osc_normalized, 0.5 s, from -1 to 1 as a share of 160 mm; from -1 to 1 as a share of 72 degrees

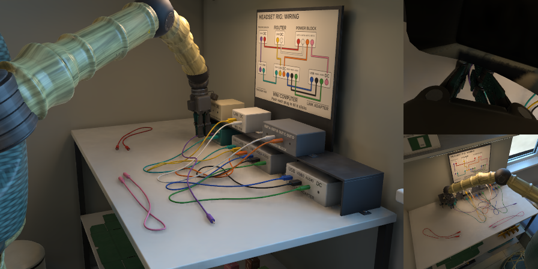R 946 116 47, 8 -2 -100, -36 -93 -1, 10. Camera -192 -1020 464, 68 68 -26, 71 -71 -1

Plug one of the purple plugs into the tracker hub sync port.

[-0.008, 0.010, 0.004, -0.004, 0.003, 0.001, 0.63]
